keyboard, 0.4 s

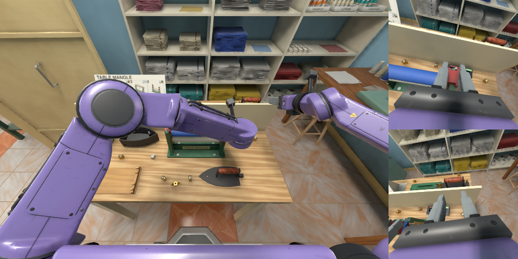R 349 381 477, -9 57 82, 99 0 11, 38. L 136 456 432, -2 58 81, 100 1 2, 26. Base. Head 0 50. Camera 705, 0 77 64, 100 0 0

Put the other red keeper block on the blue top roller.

L> d2 f9 w2 x10
